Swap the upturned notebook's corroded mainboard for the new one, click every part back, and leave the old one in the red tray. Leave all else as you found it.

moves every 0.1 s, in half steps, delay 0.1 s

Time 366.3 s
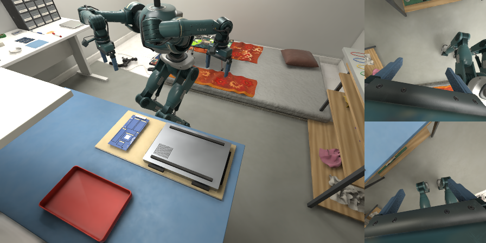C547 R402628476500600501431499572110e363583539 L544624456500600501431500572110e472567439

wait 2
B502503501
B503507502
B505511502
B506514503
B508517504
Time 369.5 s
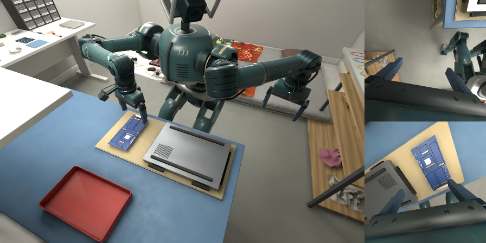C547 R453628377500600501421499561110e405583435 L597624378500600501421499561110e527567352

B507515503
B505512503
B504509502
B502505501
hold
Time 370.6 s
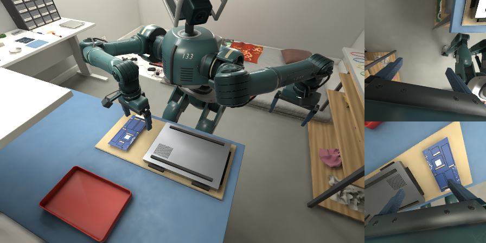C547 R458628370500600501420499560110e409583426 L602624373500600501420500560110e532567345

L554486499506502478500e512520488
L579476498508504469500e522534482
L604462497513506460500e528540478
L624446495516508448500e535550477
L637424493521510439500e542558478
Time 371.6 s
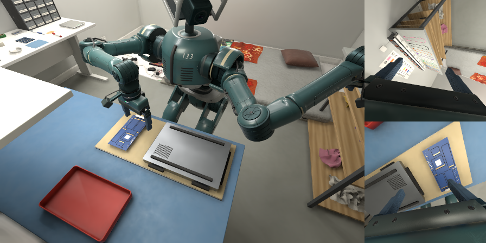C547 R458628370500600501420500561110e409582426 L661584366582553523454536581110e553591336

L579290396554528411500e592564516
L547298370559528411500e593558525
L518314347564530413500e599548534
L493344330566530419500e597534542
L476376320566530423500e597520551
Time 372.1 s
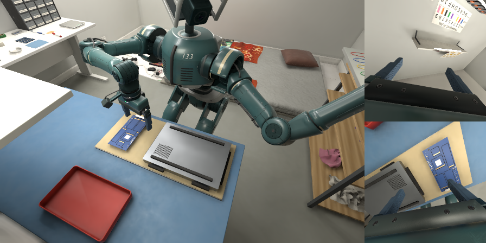C547 R458628370500600501420500560110e409583426 L675531333595470504497505600110e578607341

L463416318566530427500e592504553
L461454328564528436500e585488554
L465482343562524441500e577474557
L472504369558520448500
L482516394553518454500
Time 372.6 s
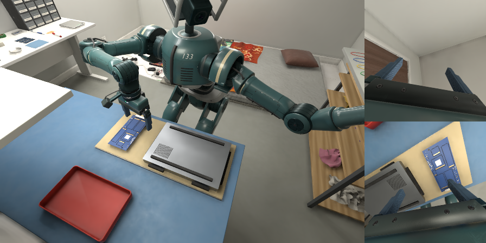C547 R458628370500600501420500561110e409583426 L666516289559433455505447585110e601606355

L489520417549516459500
L497520441543512465500
L501514461537510469500
L503508475531508473500e513438528
L502502486526506477500
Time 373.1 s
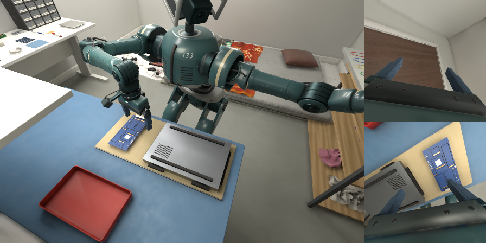C547 R458627370500600501420500560110e409582426 L664520271530442424490419558110e611592365

L498494495520504481500
L501488503514502485500
L501492503511502487500
L499494502508502493500
L499494502504500495500
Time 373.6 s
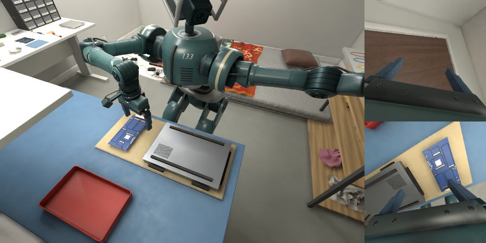C547 R458628370500600501420499561110e409583426 L664519270519450415478414546110e612580369

hold
hold
L500502500
hold
hold
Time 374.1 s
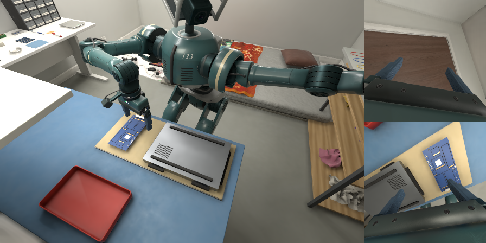C547 R458628370500600501420499560110e409583426 L664518270519451415477413545110e611579369

L495502496501500498500
L486506491503504495500
L472514484505506489500
L454522476510510483500e505510503
L434532466513514477500e506514501
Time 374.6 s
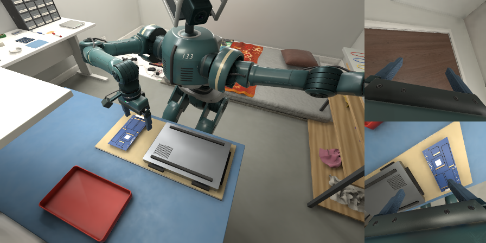C547 R458628370500600501420499561110e409583426 L660521268513453413474414543110e612580369

L416542462515518469500e504518500
L396558454517524464500e502524496
L376570454519528460500e503526493
L354584454522534455500
L335598460522538450500
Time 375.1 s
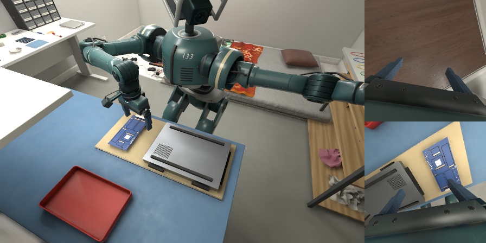C547 R458628370500600501420499561110e409583426 L627538255476470407452420538110e612587368

L316612471521544448500
L301622489522550446500
L290630508520554441500
L286636530517558437500
Re502500501 L287642555515564436500e479530474
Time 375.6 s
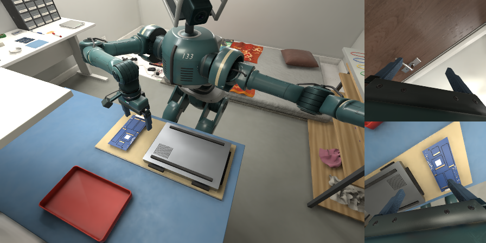C547 R458628370500600501420499560110e409583426 L579567254435506424437441550110e611594364

L295642579511568436500e479520474
Re502498501 L312634600507570435500e475516474
L337628612504570436500e469516467
L355618626501572434500e467510466
L383608628497570437500e465504467
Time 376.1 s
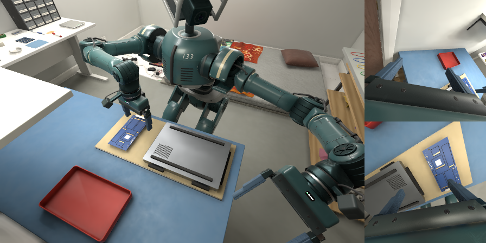C547 R458628370500600501420499561110e409582426 L526606282423560479457476587110e602600356

L420594621494566439500e467500471
L442584616491564440500e466496473
Re500500500 L467568602491558445500e467490475
L483556590489552448500e471488477
Re500502500 L495546575489548453500e473486483
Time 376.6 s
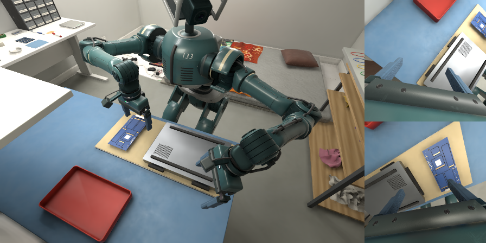C547 R458628370500600501420499561110e409582426 L513625309457590504500495600110e595600350

L504536562490542457500e476486486
L510526549489534463500e479488488
L513520537491530469500e482486491
L513514528492524474500e484486492
L511508519493516481500e487490494
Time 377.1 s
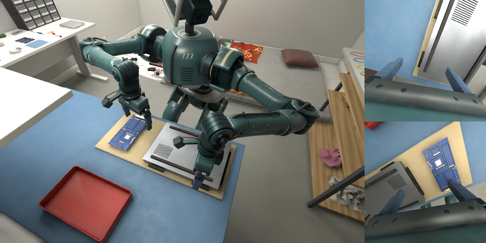C547 R458628370500600501420499561110e409582426 L515634323493600502533500594110e589596346

L506504512496510489500
L504502506
L501502503501502498500
hold
hold
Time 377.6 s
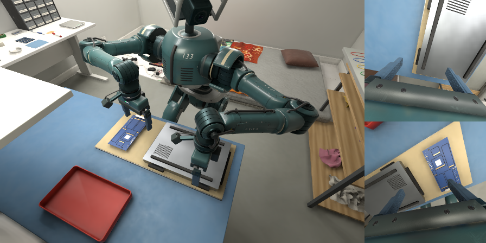C547 R458628370500600501420499560110e409582426 L516634326500600500540500592110e588595345

R514502502500512500460 L497502501500500500460
R531506504500526500460 L492502503500500500460
R550512506500538500460 L488504506500500500460
R560514509500550500460 L488506507500500500460
R571516510500558500460 L487510509500502500460
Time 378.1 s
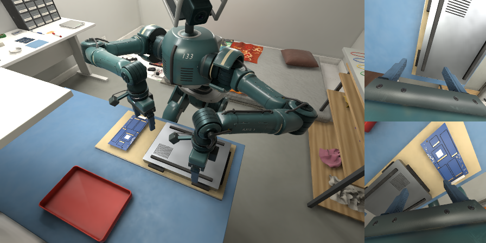C547 R466630371500600501436499577085e412582424 L514635327500600500540500592087e587595345

R573516511500560500460 L488512507500502500460
R576516512500562500460 L486518506500502500460
R576516512498562499468 L488522507500502500466
R575518510498564499500 L490524506
R571518510501564498500 L494522504
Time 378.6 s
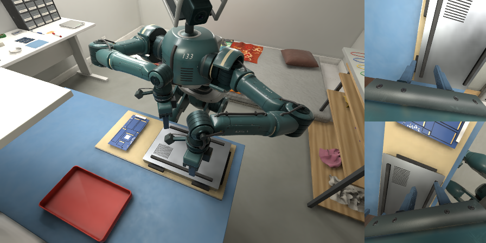C547 R486634374500600500487500599040e423580417 L511640329500600500541500591042e584596344

R563518508501562498500 L497520501
R555522506498558499500 L497518501
R550532506498546499500 L498514499
R544542506500528500500 L500512500
R530542503500512500500 L500510500
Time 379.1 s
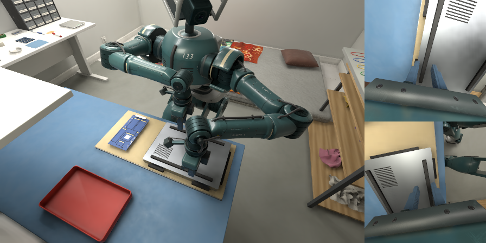C547 R502641376500600500536500593030e434580412 L510644329500600500541500591030e584597343

R514536502 L500508500
R504520502
hold
R500500500
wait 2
R498502499 L500502500
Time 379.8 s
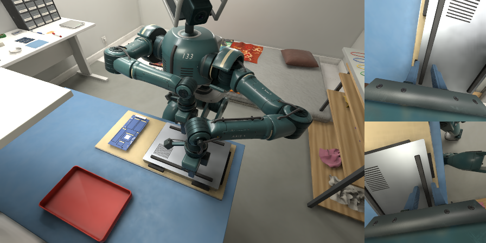C547 R505647377500600500539500592030e438584410 L510646329500600500541500591030e584598343

R498506499 L499506502498498499500
R498512499 L499512502
R500516500 L500516500
R500516500 L500516500
R500512500 L500514500
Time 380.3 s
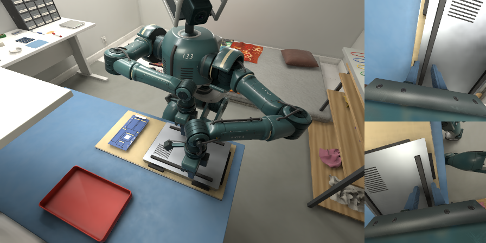C547 R504650377500600500539500592030e437585410 L510648329500600500541500591030e584598343

R500506500 L500508500
hold
hold
R500502500500500500470 L500502500500500500470
hold
hold
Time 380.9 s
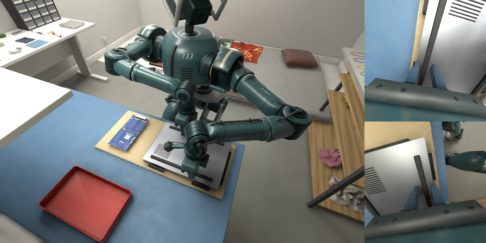C547 R504651377500600500539500592025e438585409 L510650329500600500541500591024e584599343

hold
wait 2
R498502499 L499500497
R497500496 L498498495
R496496494 L496496494
R496492494 L496492494
